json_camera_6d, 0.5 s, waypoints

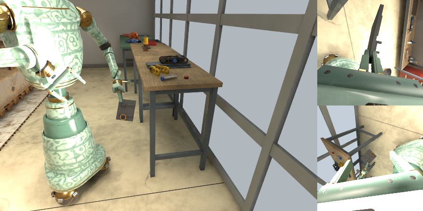R -368 -66 815, 46 51 73, -67 74 -10, 100. L -269 -32 1356, 23 95 -22, -16 -19 -97, 8. Base. Camera 1281, 2 -90 -44
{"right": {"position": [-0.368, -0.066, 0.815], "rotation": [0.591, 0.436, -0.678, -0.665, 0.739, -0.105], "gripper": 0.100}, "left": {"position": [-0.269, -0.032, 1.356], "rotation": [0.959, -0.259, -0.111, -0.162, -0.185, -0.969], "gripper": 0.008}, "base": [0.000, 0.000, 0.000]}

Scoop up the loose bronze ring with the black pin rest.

{"right": {"position": [-0.364, -0.064, 0.797], "rotation": [0.538, 0.421, -0.730, -0.665, 0.744, -0.061], "gripper": 0.053}, "left": {"position": [-0.274, -0.051, 1.316], "rotation": [0.958, -0.248, -0.148, -0.199, -0.197, -0.960], "gripper": 0.000}, "base": [0.000, 0.000, 0.000]}
